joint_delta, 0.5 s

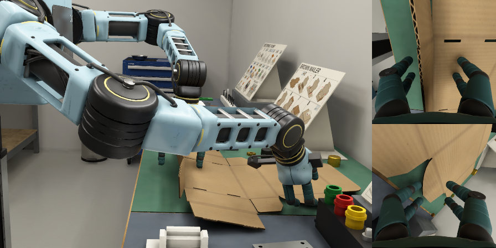R joints 57 40 -67 75 -100 42 139, 649 -147 44, 49 50 -72, 24 71 66, 45, tips 18 -31 131, 19 31 131, -19 30 131, -19 -31 131. L joints 95 26 -112 106 -87 70 79, 394 55 42, -7 0 -100, 100 1 -7, 85, tips 19 52 133, 19 -49 134, -19 -48 134, -19 49 134. Torso joints 734. Base. Camera 313 -927 357, 9 97 -22, 100 -8 4

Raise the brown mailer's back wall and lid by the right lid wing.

R489474509485521477463492t500503499i500496499m500497500r500504499 L469487481476471474499517t500506498i500490497m500490497r500510497
